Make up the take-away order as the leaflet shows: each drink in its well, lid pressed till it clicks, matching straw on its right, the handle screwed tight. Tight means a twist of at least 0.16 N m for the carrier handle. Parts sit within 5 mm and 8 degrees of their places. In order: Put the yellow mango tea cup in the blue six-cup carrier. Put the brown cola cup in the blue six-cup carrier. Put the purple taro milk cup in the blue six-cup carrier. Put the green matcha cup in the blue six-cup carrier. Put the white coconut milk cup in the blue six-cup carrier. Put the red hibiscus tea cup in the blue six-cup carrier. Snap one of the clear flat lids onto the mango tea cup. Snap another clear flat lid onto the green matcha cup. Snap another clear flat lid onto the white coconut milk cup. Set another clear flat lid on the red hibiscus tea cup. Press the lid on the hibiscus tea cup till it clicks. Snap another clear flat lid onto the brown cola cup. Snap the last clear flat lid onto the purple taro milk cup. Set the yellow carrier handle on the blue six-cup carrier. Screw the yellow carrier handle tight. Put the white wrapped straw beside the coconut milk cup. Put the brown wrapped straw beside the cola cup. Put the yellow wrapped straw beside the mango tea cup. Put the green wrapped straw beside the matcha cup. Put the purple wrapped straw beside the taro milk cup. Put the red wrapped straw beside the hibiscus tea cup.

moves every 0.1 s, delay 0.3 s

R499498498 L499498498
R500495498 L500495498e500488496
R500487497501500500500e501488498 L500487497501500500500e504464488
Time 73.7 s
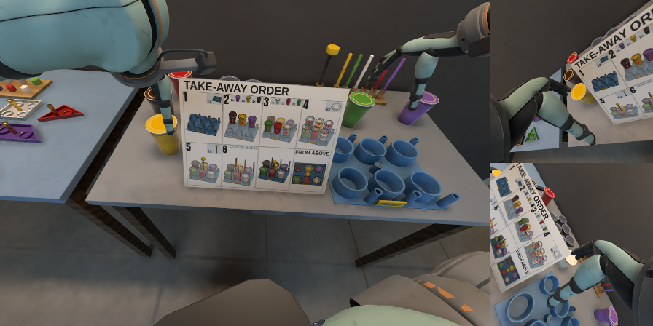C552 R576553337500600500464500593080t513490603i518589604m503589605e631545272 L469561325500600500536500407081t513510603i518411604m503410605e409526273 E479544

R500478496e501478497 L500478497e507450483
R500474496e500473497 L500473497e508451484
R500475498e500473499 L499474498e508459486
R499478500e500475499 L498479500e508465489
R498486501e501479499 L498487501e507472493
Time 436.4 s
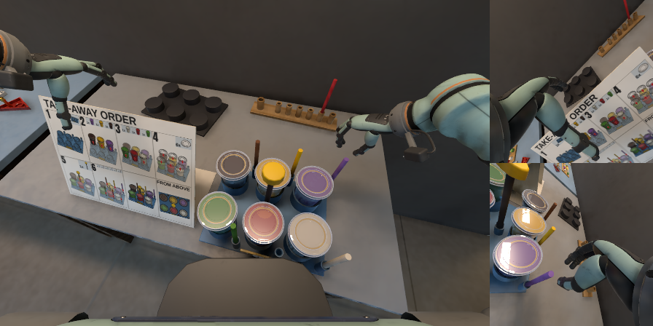C556 R565596327500600500433500574027t513519604i520559606m506559605e630572259 L428567327500600500476500403081t513524595i518398596m503397597e371529251 E500552

R508489552501511500500e479500534
R508489552501510500500e477498534
R509490553502510500500
R509490553502511499500
R508490552501511499500
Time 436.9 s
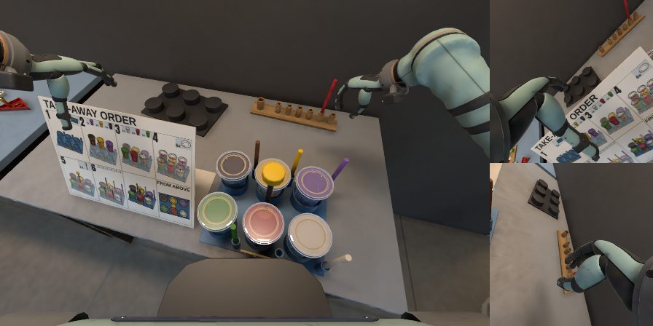C556 R570591358499600498450501586028t513519604i520559606m506560605e618572281 L428567327500600500476500403081t513524595i518398596m503397597e371529250 E500552

R508489552502510499500
R508490547502510499500
R507491541502509499500
R505493531502507499500
R503495520502505499500
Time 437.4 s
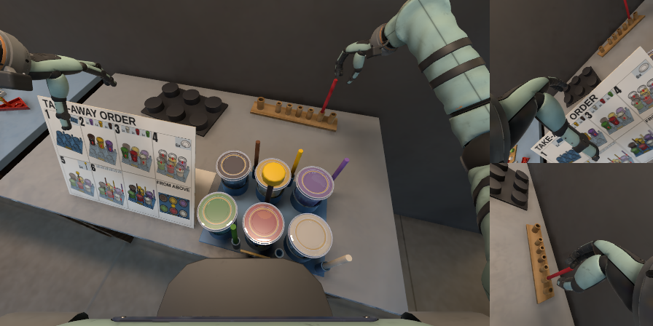C556 R574587384499600499465501594028t513519604i520559606m506560605e605567295 L428567327500600500476500403081t513524595i518398596m503397597e372529250 E500552

R502497510
hold
hold
hold
hold
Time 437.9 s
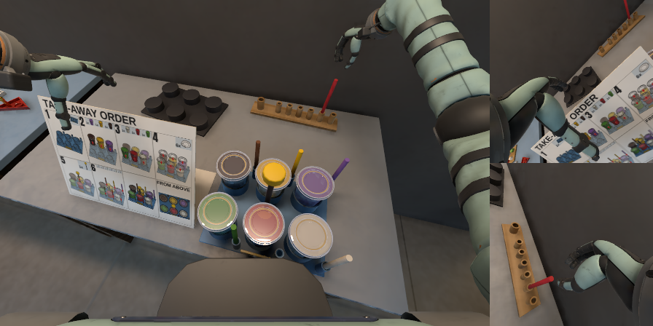C556 R576585397500600499474500597028t513519604i520559606m506560605e592559305 L428567327500600500476500403081t513524595i518398596m503397597e372529250 E500552

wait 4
R501498498
hold
R501498498
hold
hold
R501507498
R501517498
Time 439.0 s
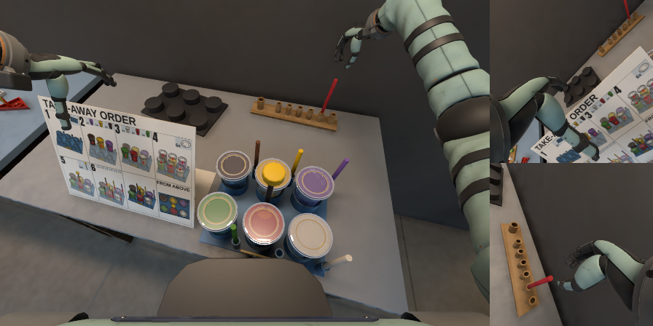C556 R576585397500600500474500597028t513519604i520559606m506560605e593559305 L428567327500600500476500403081t513524595i518398596m503397597e372529250 E500552

R501524498
R501527498
R500526498
R500522498
R501516498
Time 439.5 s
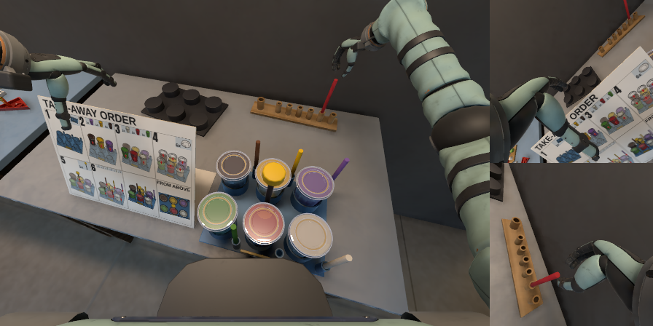C556 R576595397500600500474500597028t513519604i520559606m506560605e593564303 L428567327500600500476500403081t513524595i518398596m503397597e372529250 E500552

R500510498
R500505498
hold
hold
hold
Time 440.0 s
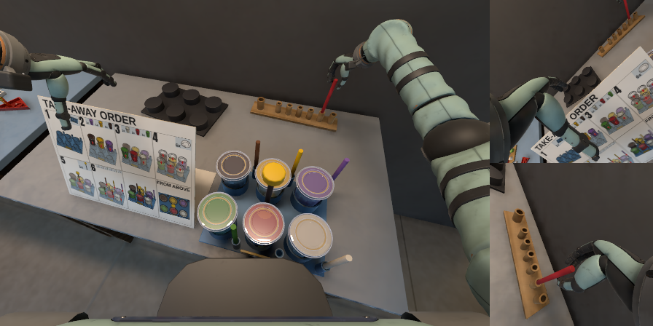C556 R576603397500600500474500597028t513519604i520559606m506560605e593569302 L428567327500600500476500403081t513524595i518398596m503397597e372529250 E500552

Rt500506500i500494500m500495500
hold
Ri500493500m500495500
Rt500504500i500493500m500494500
Rt500504500i500493500m500495500
Rt499504500i500493500m500494500
Rt499504500i500493499m500494500
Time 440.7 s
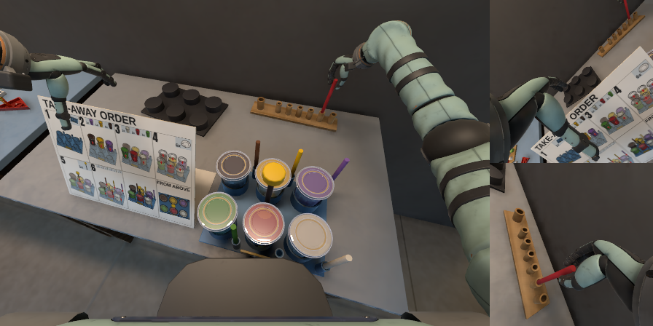C556 R576604397500600500474500597017t513524604i520553606m506555605e593569302 L428567327500600500476500403081t513524595i518398596m503397597e372529250 E500552

Rt500504500i500494499m500494500
Rt500499500i499498499m500494500
Rt501502499i499498499m499499499
hold
hold
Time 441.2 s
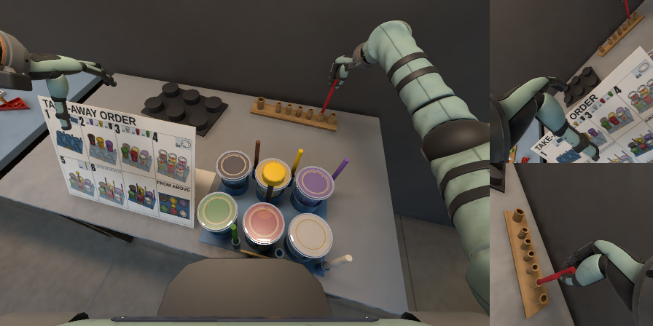C556 R576603397500600500474500597006t512528605i521545606m506547606e593569302 L428567327500600500476500403081t513524595i518398596m503397597e372529250 E500552

Rt500503500i500499500
hold
hold
R500486499
R500472499
R501461498
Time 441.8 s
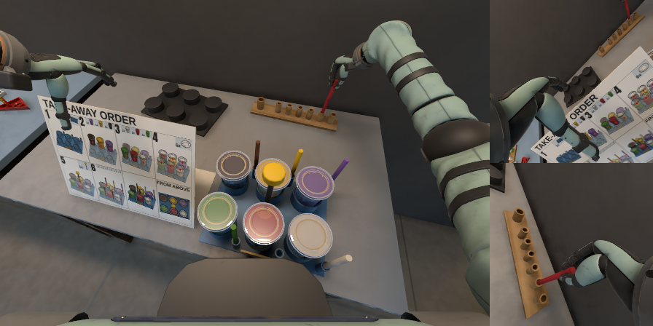C556 R576603397500600500474500597006t513527605i520545606m505547605e593569302 L428567327500600500476500403081t513524595i518398596m503397597e372529250 E500552

R501455498
R500456498
R500461499
R500471499
R500480499
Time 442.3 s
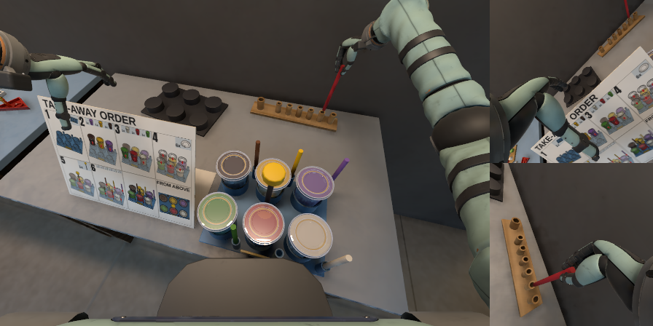C556 R576589397500600500474500597006t513528605i521545606m505547605e593562304 L428567327500600500476500403081t513524595i518398596m503397597e372529250 E500552

R501489498
hold
hold
hold
B497499502
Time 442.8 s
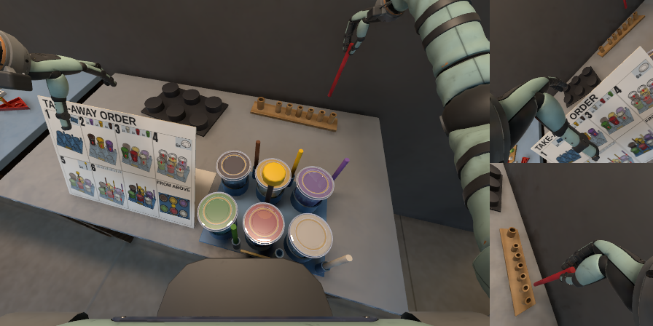C556 R576575397500600500474500597006t513528605i521545606m505547605e592554306 L428567327500600500476500403081t513524595i518398596m503397597e372529250 E500552

B488499507
B476499514
B464498522
B453497528
B445497532
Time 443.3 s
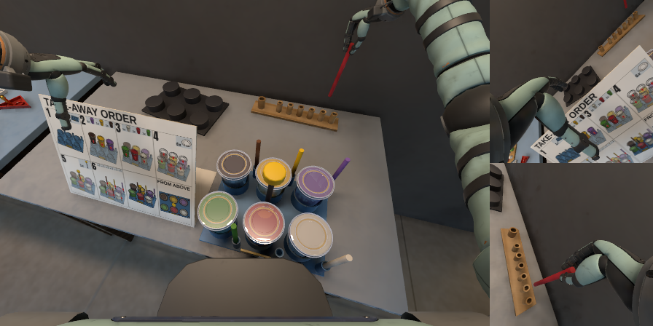C557 R576576396500600500474500597006t513528605i521545606m505547605e592554303 L428567326500600500476500403081t513524595i518398596m503397597e372529248 E500552

R500497496500500501500 B440496536
B438495538
B439495537
B442496535
B448497531
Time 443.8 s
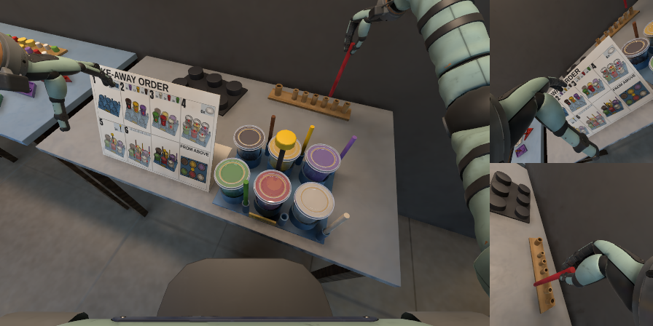C556 R577574396500600500474500597006t513528605i521545606m505547605e593554306 L429567326500600501476501403081t513524595i518398596m503397597e372528249 E500552

B457497526
B467498520
B480499512
B492500504
hold
